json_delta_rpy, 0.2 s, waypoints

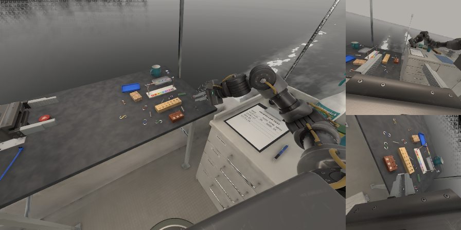R 593 -327 134, 63 44 -64, 72 -4 69, 9. L 540 229 266, 19 -98 -7, -98 -19 -1, 110. Base. Camera 127 -27 549, 67 -24 -71, -33 -94 0

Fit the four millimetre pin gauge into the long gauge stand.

{"right": {"position": {"x": 22.3, "y": 20.8, "z": -16.3}, "rotation": {"roll": 6.2, "pitch": 12.5, "yaw": -15.4}, "grip": 0.09}, "left": {"position": {"x": -0.1, "y": 0.0, "z": -0.1}}, "base": {"forward": -0.1, "left": 0.0, "turn_left": 0.0}}
